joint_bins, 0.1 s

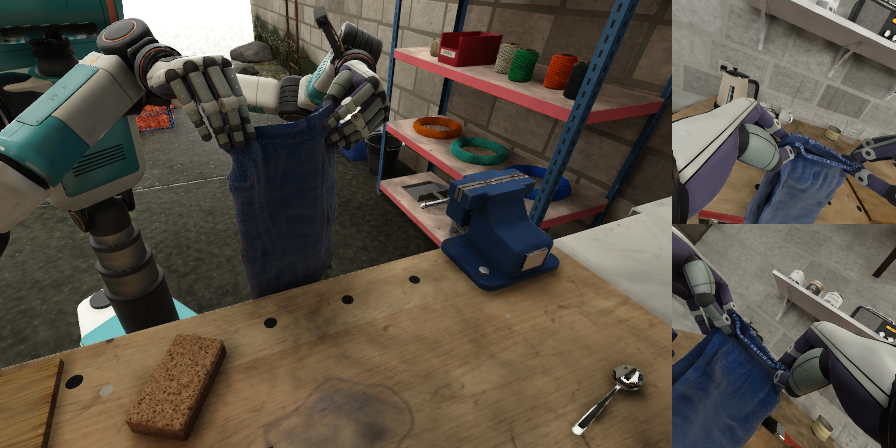R joints 92 23 -61 119 9 -107 66, 598 -36 404, 70 -11 -71, 70 -11 70, 0, tips 17 39 123, 21 54 121, 4 51 124, -12 48 120, -28 50 106. L joints 85 39 -48 83 102 -51 39, 662 57 400, -10 -88 -46, -96 20 -18, 0, tips 17 -40 123, 22 -54 121, 3 -48 124, -13 -47 119, -28 -50 106. Torso joints 274. Camera 915 -320 566, -43 69 -58, 84 55 2

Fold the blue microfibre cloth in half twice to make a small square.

128 129 128 129 128 128 128 0 128 128 128 128 128 128 128 128 128 128 128 128 128 128 128 128 128 128 128 128 128 128 0 128 128 128 128 128 128 128 128 128 128 128 128 128 128 128 128
